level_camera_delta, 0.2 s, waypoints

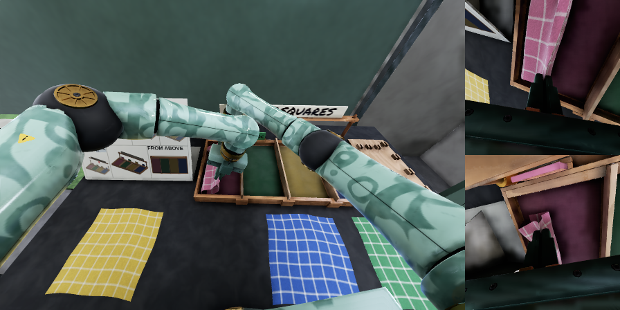R -46 438 478, -33 94 2, 94 33 -3, 2. L -48 441 313, -35 94 2, 94 35 -5, 2. Base. Head -8 47. Camera 1318, 0 73 68, 100 0 0

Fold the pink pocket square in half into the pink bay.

R509509500500500497498 L509508499501500497498 B500500500 E500500
